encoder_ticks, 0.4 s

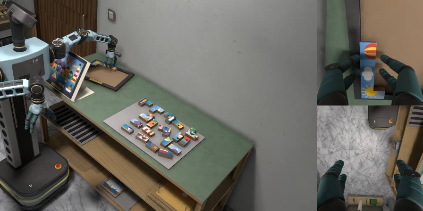R joints 113 48 -97 101 -73 97 144, 461 -191 290, 0 0 -100, 0 100 0, 112, tips 19 -66 131, 19 66 131, -19 66 131, -19 -66 131. L joints 89 113 -121 42 -65 69 -153, 29 785 57, 0 0 -100, 22 -98 0, 43, tips 18 30 131, 19 -30 131, -19 -30 131, -19 30 131. Torso joints 699. Base. Camera 1455 -839 1301, -39 70 -59, 81 57 15
3335,2589,946,3199,1221,3153,3683,112,19,-66,131,19,66,131,-19,66,131,-19,-66,131,3057,3339,671,2530,1310,2834,306,43,18,30,131,19,-30,131,-19,-30,131,-19,30,131,699,0,0,2048

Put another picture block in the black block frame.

3335,2589,946,3198,1221,3153,3683,112,19,-66,131,19,66,131,-19,66,131,-19,-66,131,2879,3408,858,2885,1226,2782,880,44,18,30,131,19,-31,131,-19,-30,131,-19,31,131,699,0,0,2048
